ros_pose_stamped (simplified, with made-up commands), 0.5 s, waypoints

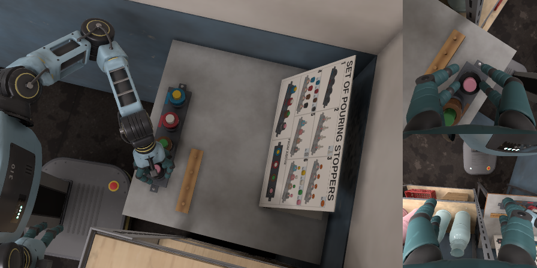R 234 -134 348, 0 0 -100, 0 100 0, 112, tips 19 -66 131, 19 66 131, -19 66 131, -19 -66 131. L 407 124 86, 20 -37 -91, -88 -47 0, 36, tips 19 26 131, 19 -26 131, -19 -26 131, -19 26 131. Base. Camera 573 -37 1295, -5 24 -97, 99 16 -1
right_pose: {position: {x: 0.2341, y: -0.1340, z: 0.3475}, orientation: {x: 0.000, y: -1.000, z: 0.001, w: 0.001}}
right_gripper: {position: 0.1117}
right_thumb: {thumb_x: 0.0186, thumb_y: -0.0659, thumb_z: 0.1311}
right_index: {index_x: 0.0186, index_y: 0.0658, index_z: 0.1312}
right_middle: {middle_x: -0.0186, middle_y: 0.0658, middle_z: 0.1312}
right_ring: {ring_x: -0.0186, ring_y: -0.0657, ring_z: 0.1312}
left_pose: {position: {x: 0.4072, y: 0.1242, z: 0.0858}, orientation: {x: 0.836, y: -0.504, z: 0.186, w: 0.111}}
left_gripper: {position: 0.0364}
left_thumb: {thumb_x: 0.0186, thumb_y: 0.0264, thumb_z: 0.1309}
left_index: {index_x: 0.0186, index_y: -0.0262, index_z: 0.1310}
left_middle: {middle_x: -0.0186, middle_y: -0.0263, middle_z: 0.1309}
left_ring: {ring_x: -0.0186, ring_y: 0.0258, ring_z: 0.1306}
base: {forward: 0.0000, left: 0.0000, turn_left: 0.000}

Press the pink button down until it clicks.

right_pose: {position: {x: 0.2343, y: -0.1340, z: 0.3475}, orientation: {x: 0.000, y: -1.000, z: 0.001, w: 0.001}}
right_thumb: {thumb_x: 0.0186, thumb_y: -0.0658, thumb_z: 0.1312}
right_index: {index_x: 0.0186, index_y: 0.0657, index_z: 0.1312}
right_middle: {middle_x: -0.0186, middle_y: 0.0657, middle_z: 0.1312}
left_pose: {position: {x: 0.4264, y: 0.1330, z: 0.1064}, orientation: {x: 0.836, y: -0.504, z: 0.186, w: 0.111}}
left_gripper: {position: 0.0368}
left_thumb: {thumb_x: 0.0186, thumb_y: 0.0270, thumb_z: 0.1308}
left_index: {index_x: 0.0186, index_y: -0.0264, index_z: 0.1310}
left_middle: {middle_x: -0.0186, middle_y: -0.0264, middle_z: 0.1308}
left_ring: {ring_x: -0.0186, ring_y: 0.0254, ring_z: 0.1301}
